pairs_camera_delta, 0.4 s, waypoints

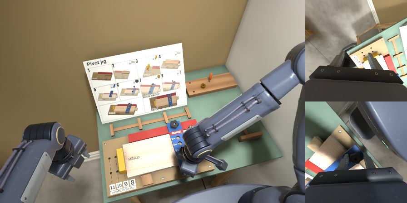R 133 237 718, 4 57 82, -40 76 -51, 46. L -240 211 638, 5 57 82, 38 -77 51, 73. Base. Camera 1673, -4 -57 -82

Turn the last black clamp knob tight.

R: position x=+1 y=+0 z=-1 grip=-40 | L: position x=+0 y=+0 z=+0 | base forward=+0 left=+0 turn_left=+0.0
